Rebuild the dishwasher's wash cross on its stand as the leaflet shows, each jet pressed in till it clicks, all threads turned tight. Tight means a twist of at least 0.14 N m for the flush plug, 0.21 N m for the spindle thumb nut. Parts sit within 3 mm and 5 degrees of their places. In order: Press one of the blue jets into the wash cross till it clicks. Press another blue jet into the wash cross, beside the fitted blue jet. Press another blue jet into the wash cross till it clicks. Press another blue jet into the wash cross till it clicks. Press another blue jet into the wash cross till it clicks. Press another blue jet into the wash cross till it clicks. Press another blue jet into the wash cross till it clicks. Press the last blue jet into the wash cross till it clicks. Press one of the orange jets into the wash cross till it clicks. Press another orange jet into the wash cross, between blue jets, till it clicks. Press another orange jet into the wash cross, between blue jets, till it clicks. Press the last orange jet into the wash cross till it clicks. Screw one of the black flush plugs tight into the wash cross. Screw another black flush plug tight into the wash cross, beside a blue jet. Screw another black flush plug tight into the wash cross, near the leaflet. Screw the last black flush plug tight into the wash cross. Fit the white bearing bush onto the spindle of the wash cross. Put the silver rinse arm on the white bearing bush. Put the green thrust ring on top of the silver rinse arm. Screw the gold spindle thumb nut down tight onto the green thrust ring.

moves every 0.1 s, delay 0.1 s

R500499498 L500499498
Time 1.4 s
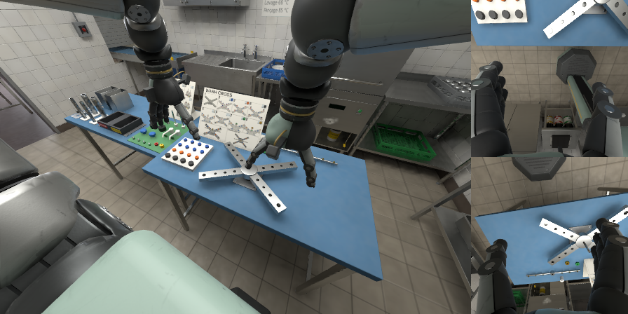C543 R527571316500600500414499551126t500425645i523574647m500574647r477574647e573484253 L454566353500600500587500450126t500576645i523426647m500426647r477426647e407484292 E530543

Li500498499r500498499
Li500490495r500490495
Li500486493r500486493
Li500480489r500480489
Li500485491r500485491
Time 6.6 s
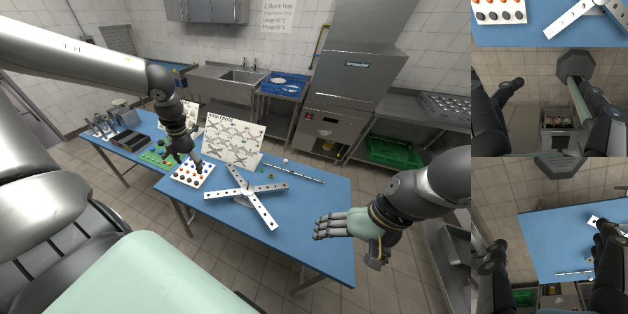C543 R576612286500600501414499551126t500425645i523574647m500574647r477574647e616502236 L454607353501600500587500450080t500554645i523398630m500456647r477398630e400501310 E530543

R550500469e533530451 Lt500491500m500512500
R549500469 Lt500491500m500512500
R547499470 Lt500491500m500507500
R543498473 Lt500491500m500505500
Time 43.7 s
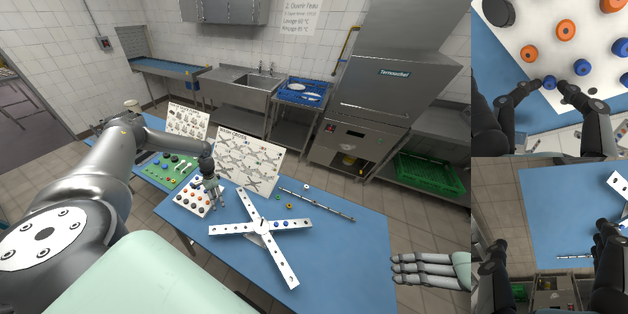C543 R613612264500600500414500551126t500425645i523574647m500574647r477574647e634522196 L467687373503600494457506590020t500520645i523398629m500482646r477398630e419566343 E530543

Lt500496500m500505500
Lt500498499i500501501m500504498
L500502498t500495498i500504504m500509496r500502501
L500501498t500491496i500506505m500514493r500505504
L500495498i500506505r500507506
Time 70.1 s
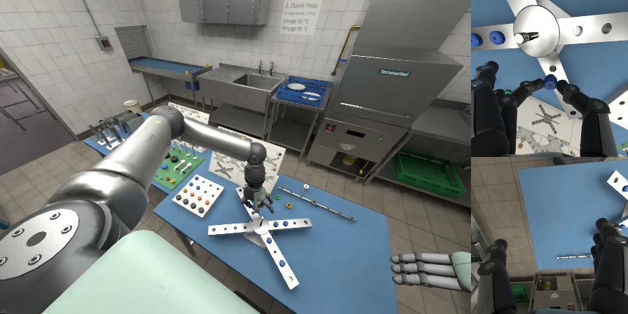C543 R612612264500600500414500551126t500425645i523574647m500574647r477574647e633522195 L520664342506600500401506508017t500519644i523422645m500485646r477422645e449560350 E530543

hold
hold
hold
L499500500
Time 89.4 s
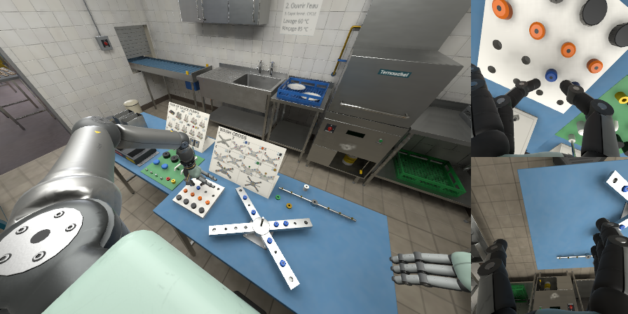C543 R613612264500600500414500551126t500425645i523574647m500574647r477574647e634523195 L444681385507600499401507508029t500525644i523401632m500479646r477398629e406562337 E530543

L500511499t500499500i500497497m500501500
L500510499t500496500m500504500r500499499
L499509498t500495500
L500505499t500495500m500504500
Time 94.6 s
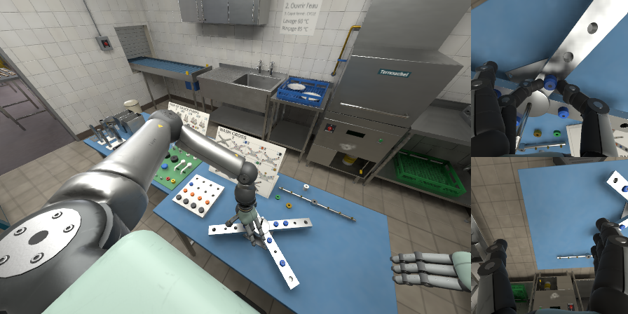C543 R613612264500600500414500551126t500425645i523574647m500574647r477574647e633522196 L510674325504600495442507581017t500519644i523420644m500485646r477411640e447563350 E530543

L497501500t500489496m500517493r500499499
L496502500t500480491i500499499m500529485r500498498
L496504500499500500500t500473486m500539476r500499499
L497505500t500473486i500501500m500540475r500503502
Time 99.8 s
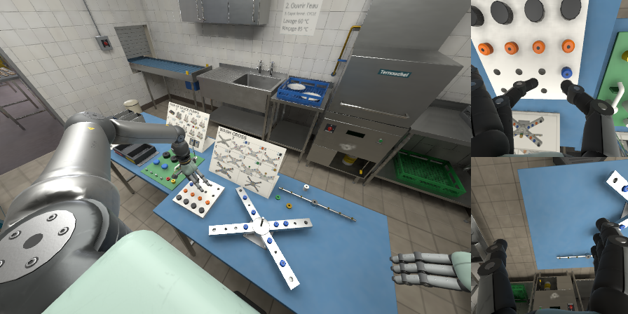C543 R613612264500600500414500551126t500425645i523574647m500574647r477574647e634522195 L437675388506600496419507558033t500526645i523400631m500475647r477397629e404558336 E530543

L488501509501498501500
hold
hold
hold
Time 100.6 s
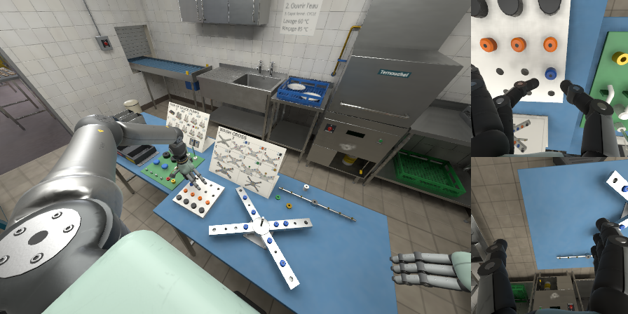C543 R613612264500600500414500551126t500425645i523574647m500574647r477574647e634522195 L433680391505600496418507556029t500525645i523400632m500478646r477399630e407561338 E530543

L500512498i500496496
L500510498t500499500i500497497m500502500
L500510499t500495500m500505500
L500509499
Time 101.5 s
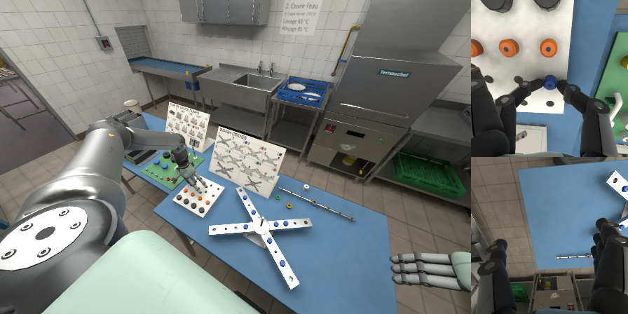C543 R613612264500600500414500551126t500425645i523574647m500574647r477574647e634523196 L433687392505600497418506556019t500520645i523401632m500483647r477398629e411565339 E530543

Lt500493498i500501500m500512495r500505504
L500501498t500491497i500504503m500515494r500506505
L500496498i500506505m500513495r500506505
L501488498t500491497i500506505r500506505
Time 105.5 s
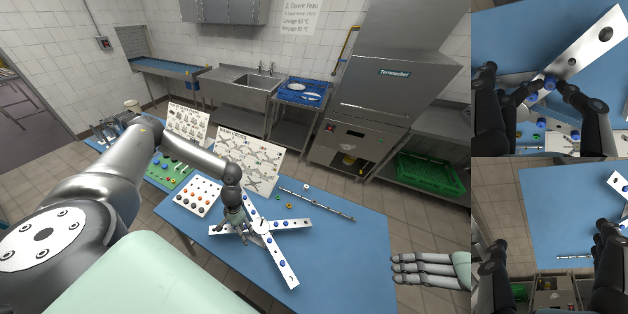C543 R613612264500600500414500551126t500425645i523574647m500574647r477574647e634522196 L498674324505600495429507570016t500519644i523419644m500485646r477422645e433566347 E530543

L498506499t500472485i500499499m500539476r500498499
L498508499t500473486m500540475r500501500
L498509500i500501500
L497509500t500475487i500502501r500502501
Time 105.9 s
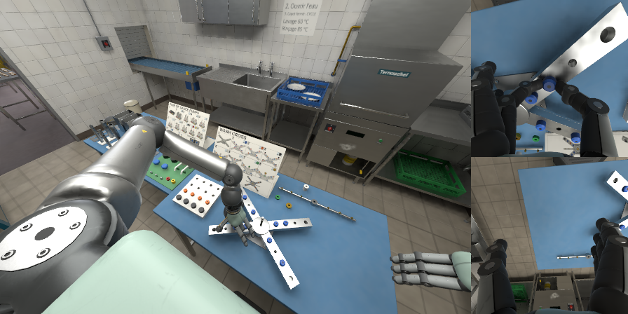C543 R613612264500600500414500551126t500425645i523574647m500574647r477574647e634522196 L498676324504600496429506570014t500516643i523419644m500484646r477421644e434568348 E530543

L498508499t500475488i500503501
hold
hold
L498505499t500487495m500523490
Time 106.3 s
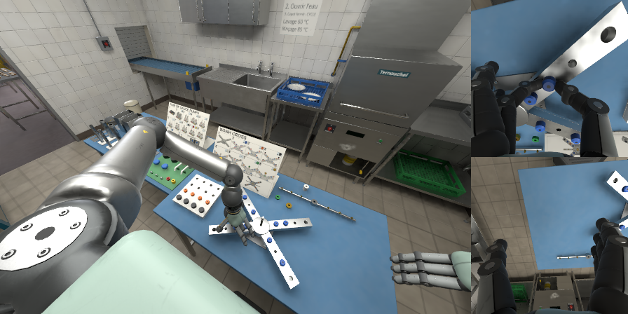C543 R613612264500600500414500551126t500425645i523574647m500574647r477574647e634522196 L498676325504600496429506570014t500516642i523422645m500484646r477422645e434568348 E530543

L498502499t500501500i500498500m500501500e501499500
L497499499m500500501e500497500
L498495499t500499500i500499500m500502500e499497500
L499492499t500499500e500494501
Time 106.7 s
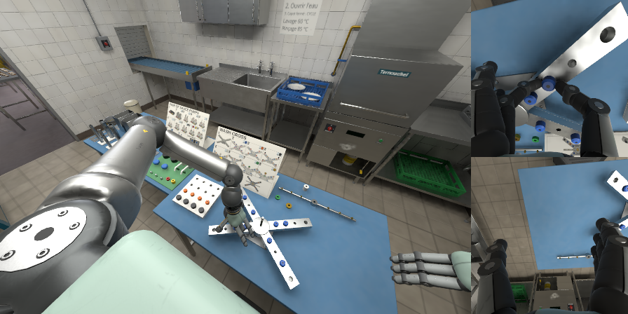C543 R613612264500600500414500551126t500425645i523574647m500574647r477574647e633522195 L498675324504600495429506570019t500518643i523420645m500481647r477422645e434567347 E530543

L500490499t500500501i500478485m500509497r500476485e500494501
L500492499t500491497i500482488m500522490r500480488
L500496499500500499500t500490497i500490493m500521491r500489493
L499500500t500489496i500501500m500516493r500501501
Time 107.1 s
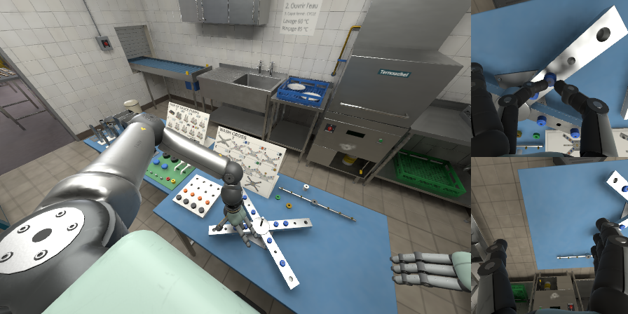C543 R613612264500600500414500551126t500425645i523574647m500574647r477574647e634522196 L498673324504600495429506570001t500514642i523404635m500495642r477404635e434565348 E530543

L499502500t500505503i500493495m500489506r500494495
L499505500t500504502m500493504
L499506499t500493498i500498498m500508497r500497497
L499505499t500483493i500506505m500521489r500504503
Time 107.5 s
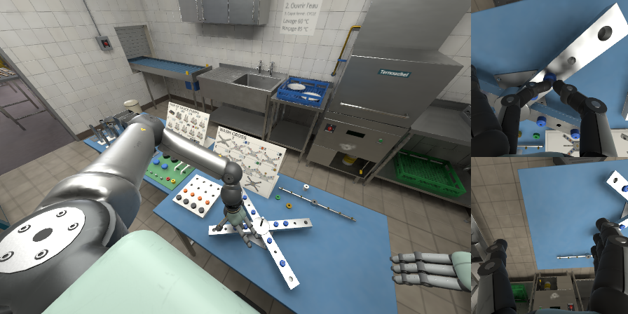C543 R613612264500600500414500551126t500425645i523574647m500574647r477574647e634522196 L499674324505600495429507570000t500514643i523399631m500496642r477400631e433566347 E530543

Lt500487495i500506505m500516493r500506505
Lt500492497i500506505m500508498r500506505
L499503498t500496499i500507505m500502501r500507505
Lt500498500m500499502
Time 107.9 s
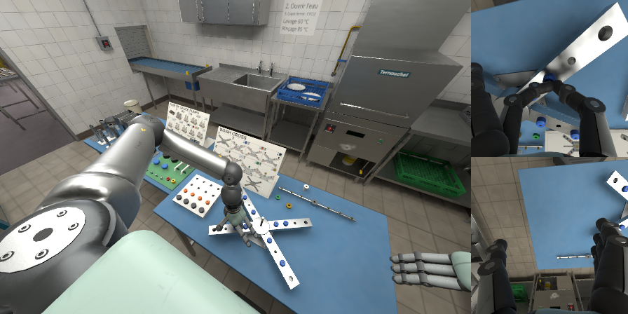C543 R613612264500600500414500551126t500425645i523574647m500574647r477574647e634522196 L499674324505600496429507570000t500512643i523406636m500500641r477406636e434566348 E530543

L499500498499500500500t500502500i500501500m500493503r500501500
L499495497t500509501i500492494m500483505r500493494
L499484497t500513501i500488491m500477505r500488491
L496474501i500490492m500481503r500491493
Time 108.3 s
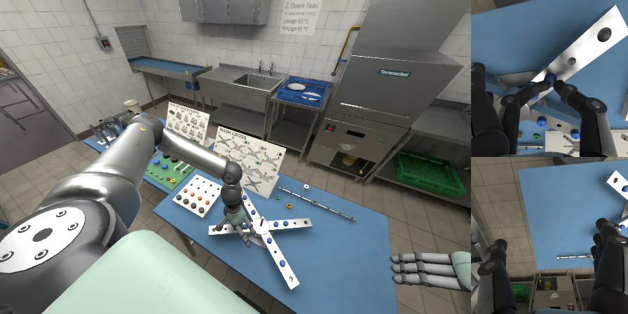C543 R613612264500600500414500551126t500425645i523574647m500574647r477574647e634522196 L498672323505600495429507570009t500517644i523405635m500490644r477406635e433565347 E530543

L482476512500495500500t500508501r500494495
L468484523500489500500r500498498
L459496530499486500500e454491485
L455505535500485500500e456495482
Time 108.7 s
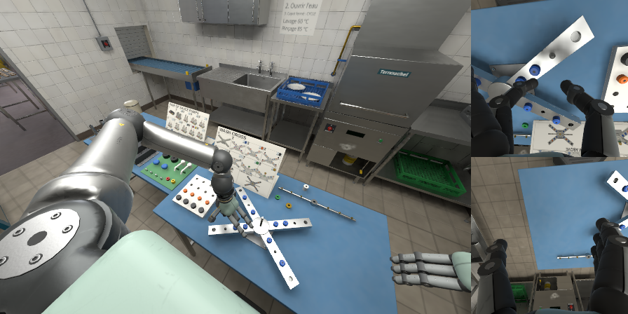C543 R612612264500600500414500551126t500425645i523574647m500574647r477574647e633523196 L489664331506600495421507561033t500526645i523398629m500475647r477398629e422560345 E530543

L454509536500485500500e459499480
L454509536500484500500e462499479
L455509535500484500500e470499481
L454509534500485500500e474498482
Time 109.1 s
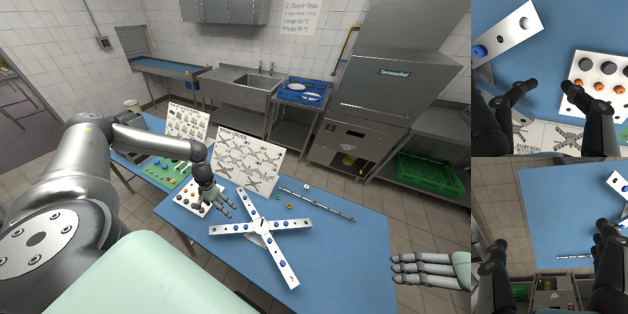C543 R613612264500600500414500551126t500425645i523574647m500574647r477574647e634523195 L470668346507600496409508541034t500527645i523398629m500475647r477397629e404559336 E530543

L454508534501485500500
L455508534501484500500
L454509535500484500500
L455508535500485500500
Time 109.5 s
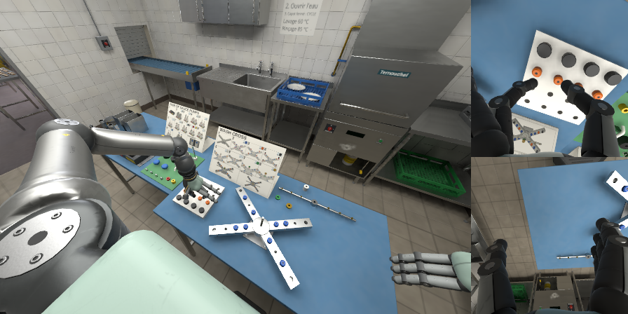C543 R613612264500600500414500551126t500425645i523574647m500574647r477574647e634523196 L449672362508600498402508518034t500527645i523398629m500475647r477397629e394559328 E530543

L457507533501485501500
L460507531501486501500
L468506525500489500500
L477504517500492500500
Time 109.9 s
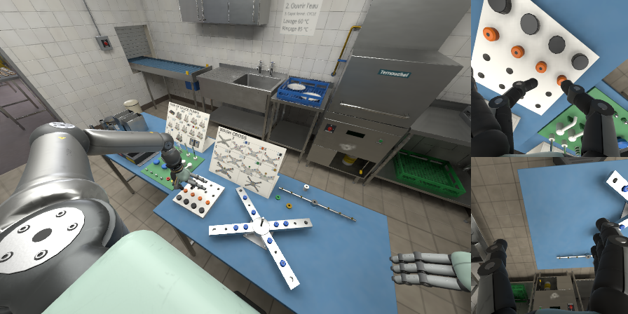C543 R613612264500600500414500551126t500425645i523574647m500574647r477574647e634523196 L431676376508600499400508497034t500527645i523398629m500475647r477397629e392560326 E530543

L488501508501495500500
L496499502
hold
hold
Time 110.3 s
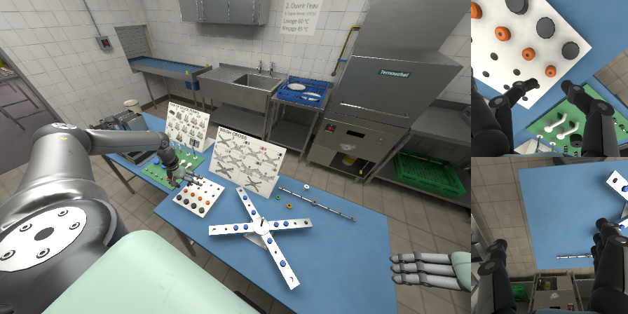C543 R613612264500600500414500551126t500425645i523574647m500574647r477574647e634522196 L426677380508600500401508491034t500527645i523398629m500475647r477397629e392560326 E530543

hold
hold
L501507498t500499500m500501500
L501513498501500501500t500496499i500502502m500506499r500502502
L501514498t500499500i500499500m500501500r500500501e508502507
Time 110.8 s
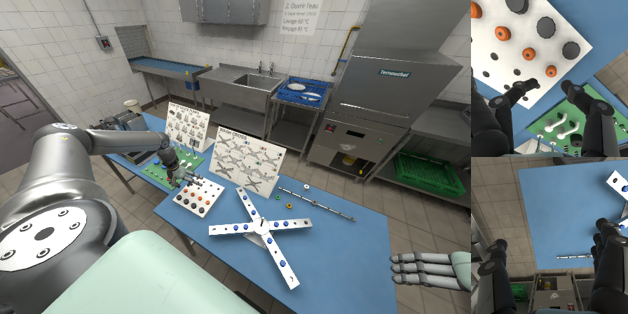C543 R613612264500600500414500551126t500425645i523574647m500574647r477574647e634522196 L427678380508600500401508491034t500527645i523398629m500475647r477397629e392561327 E530543

L501512498t500497499m500503499
L501510499500500500500t500500501m500499500
L499510498t500499500m500501500
L500510499t500496501m500503501r500499499
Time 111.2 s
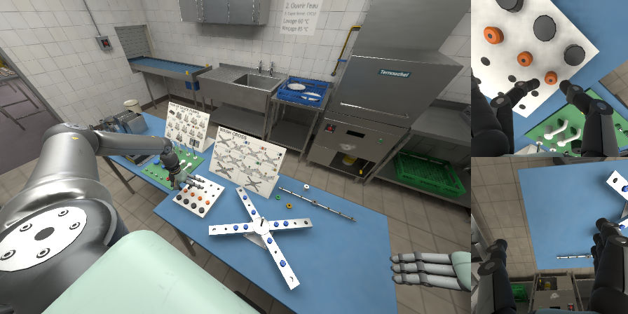C543 R613612264500600500414500551126t500425645i523574647m500574647r477574647e634522195 L427684380507600501401507491029t500524645i523397629m500478646r477399630e395562329 E530543

L500509498t500495500
L500505498t500495500m500504500
L501503499t500495500m500505500
Lm500505500
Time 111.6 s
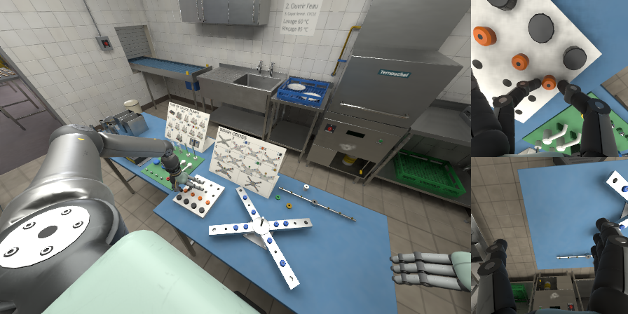C543 R613612264500600500414500551126t500425645i523574647m500574647r477574647e634523196 L426687380506600501401506491023t500521645i523397629m500481647r477399631e396564330 E530543

Lt500496500m500505500
Lt500499500m500504499
Lt500495498i500503503m500509496r500501500
L501501499t500492497i500506505m500514494r500504503
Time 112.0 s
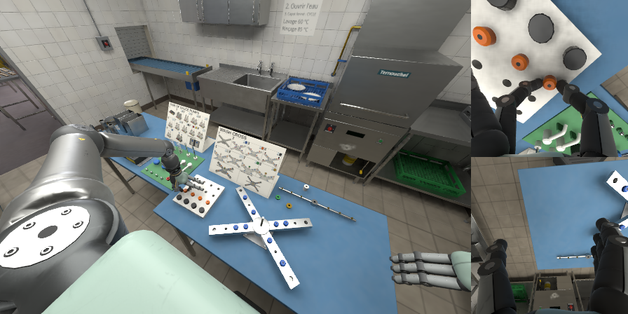C543 R613612264500600500414500551126t500425645i523574647m500574647r477574647e634522196 L426687380506600501401506490019t500519645i523397629m500483647r477399631e397564331 E530543

L501496499t500491497i500506505m500514494r500506505
L501488499t500491497i500506505r500505504
L501477498i500506505r500504503
L504471493500502500500t500491497i500506505
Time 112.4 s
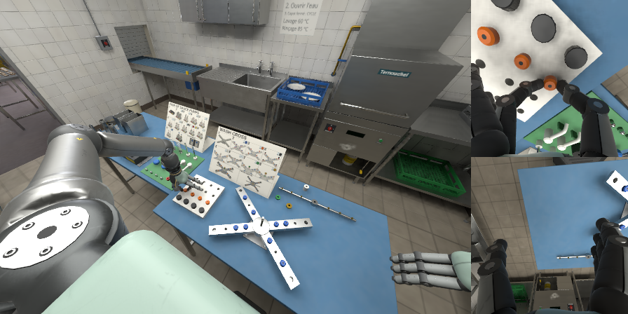C543 R613612264500600500414500551126t500425645i523574647m500574647r477574647e634522195 L427685380507600501401507491017t500519644i523403634m500485646r477407637e395563329 E530543

L518474481500506500500i500506505r500503502
L533483468500511500500
L541488462500513500500
L543490459500514500500m500513495r500501501
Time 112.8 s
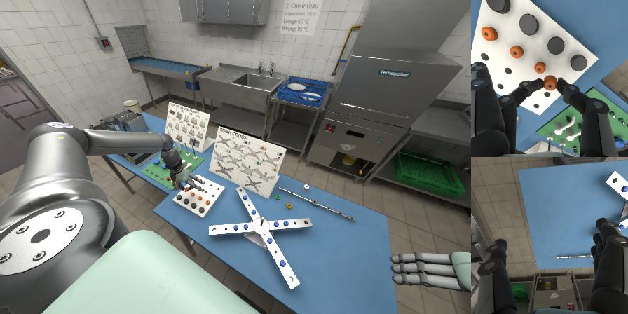C543 R613612264500600500414500551126t500425645i523574647m500574647r477574647e634522196 L435675372507600500400507500017t500519644i523410640m500485646r477411640e391559326 E530543

L543491459500514500500e508497508
L542491458500514500500
L543491459500514500500
L543491458499514500500
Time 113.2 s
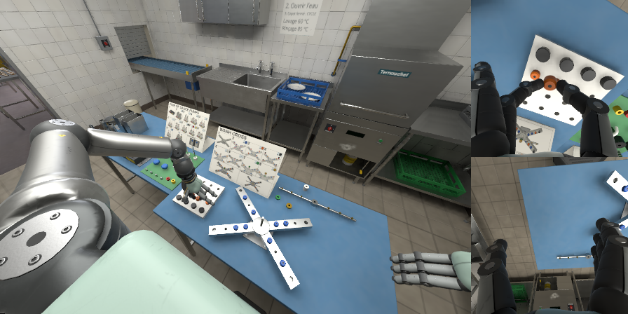C543 R613612264500600500414500551126t500425645i523574647m500574647r477574647e634522196 L453671355507600499402507521017t500519644i523412641m500485646r477412641e393558327 E530543

L543491458499515500500
L542491460500514500500e532501522
L541492460500514500500e537499524
L539492462499513500500e540503522
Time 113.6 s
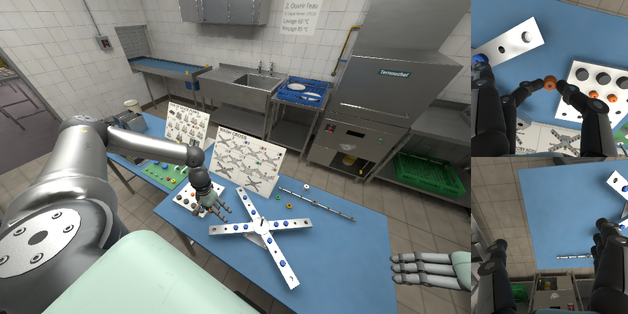C543 R613612264500600500414500551126t500425645i523574647m500574647r477574647e634522196 L472667337506600498409506541017t500519644i523412641m500485646r477413641e403559336 E530543

L532493469499510500500e536502518
L523495477500508499500e528501512
L511497488e515500506
L502498495499501500500e506500502
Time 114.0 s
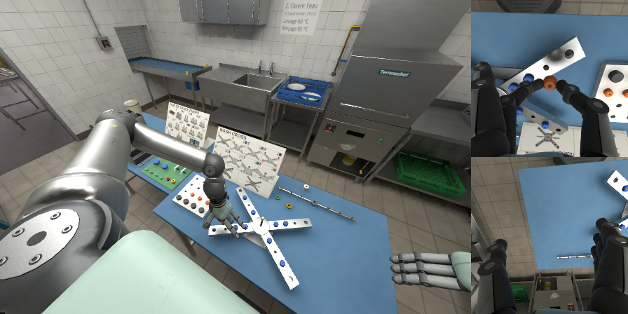C543 R613612264500600500414500551126t500425645i523574647m500574647r477574647e633522196 L487664324506600497418507557017t500519644i523412641m500485646r477413641e419560344 E530543

Le501502500
hold
hold
hold
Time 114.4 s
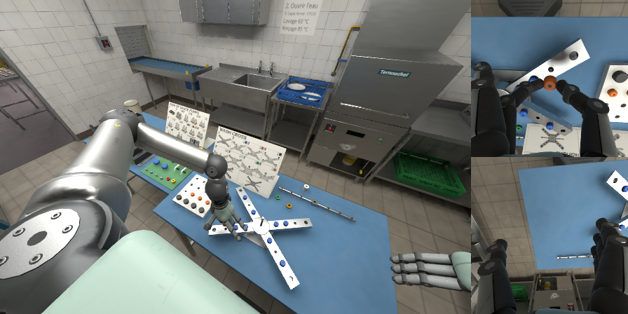C543 R613612264500600500414500551126t500425645i523574647m500574647r477574647e634522196 L487664323505600496418507557017t500519644i523412641m500485646r477413641e419560344 E530543

hold
L500509498
L500518498501500499500
L500519498
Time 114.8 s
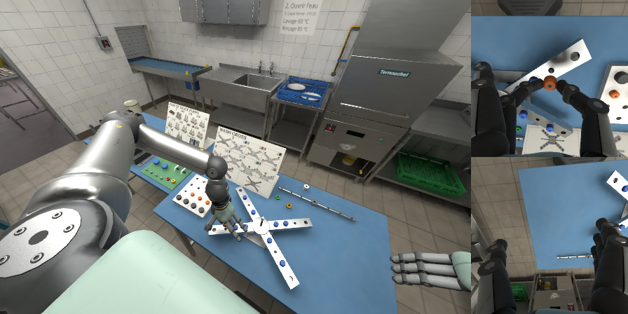C543 R613612264500600500414500551126t500425645i523574647m500574647r477574647e634522196 L487668323506600496418507557017t500519644i523412641m500485646r477413641e420563344 E530543

L499515499
L499512499
L500509499
L499505499
